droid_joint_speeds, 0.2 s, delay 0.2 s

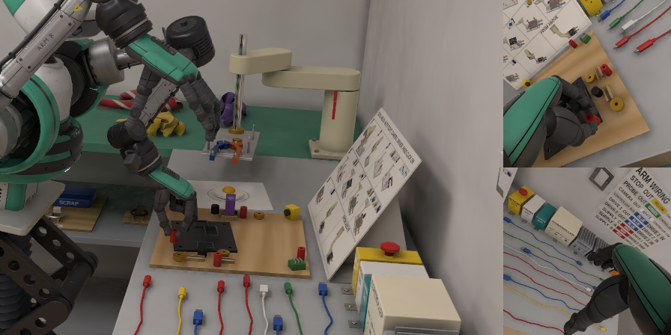R joints -28 93 86 96 92 -103 9, 396 -473 389, 0 0 -100, 100 0 0, 96, tips 15 -12 123, 21 106 124, 4 106 125, -13 107 122, -28 104 102. L joints 119 6 -111 123 -113 85 -52, 353 -62 56, -1 0 -100, -99 -13 1, 6, tips 15 -36 124, 24 -57 125, 6 -56 125, -10 -40 61, -21 -40 56. Torso joints 230. Base. Camera 566 -1638 713, -4 95 -31, 99 7 8

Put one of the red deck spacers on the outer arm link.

[0.00, 0.00, 0.00, 0.00, 0.00, 0.00, 0.00, 0.00, 0.000, 0.000, 0.000, 0.000, 0.000, 0.000, 0.000, 0.000, 0.000, 0.000, 0.000, 0.000, 0.000, 0.000, 0.000, 0.18, 0.67, -0.09, 0.30, 0.15, 0.15, 0.11, 1.00, 0.000, -0.020, -0.008, -0.003, 0.008, -0.003, 0.001, 0.012, -0.008, 0.000, -0.002, -0.006, -0.002, -0.005, -0.007, 0.000, 0.000, 0.000, 0.00]
